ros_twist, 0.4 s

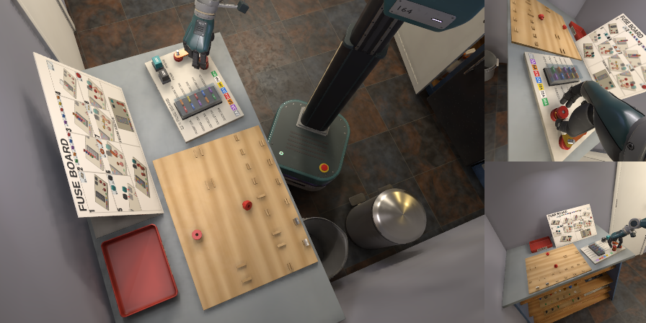R 186 -484 59, 1 1 -100, 100 0 1, 33, tips 15 23 125, 23 71 126, 6 71 125, -10 40 66, -22 39 60. Base. Camera 796 -244 1045, -32 -2 -95, -31 95 8

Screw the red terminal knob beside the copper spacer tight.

twist: {linear: {x: 0.000, y: 0.003, z: 0.003}, angular: {x: 0.00, y: 0.00, z: 0.00}}
gripper: {position: 0.021}
thumb: {thumb_x: 0.000, thumb_y: 0.020, thumb_z: 0.000}
index: {index_x: -0.001, index_y: -0.016, index_z: 0.001}
middle: {middle_x: 0.000, middle_y: -0.018, middle_z: 0.000}
ring: {ring_x: 0.000, ring_y: 0.000, ring_z: 0.000}
little: {little_x: 0.000, little_y: 0.000, little_z: 0.000}
cmd_vel: {linear: {x: 0.000, y: 0.000}, angular: {z: 0.000}}
